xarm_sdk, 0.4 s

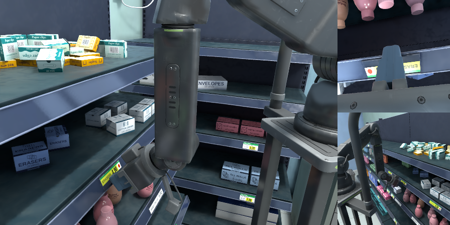R 400 -122 762, 66 -39 -64, 51 86 0, 0. Camera 405 380 1102, -21 -92 -33, -98 21 4
arm.set_servo_cartesian([400.4, -121.7, 761.7, -179.8, 50.1, 149.6])
arm.set_gripper_position(0)

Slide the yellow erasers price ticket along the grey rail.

arm.set_servo_cartesian([368.2, -185.0, 759.7, -179.8, 50.0, 149.5])
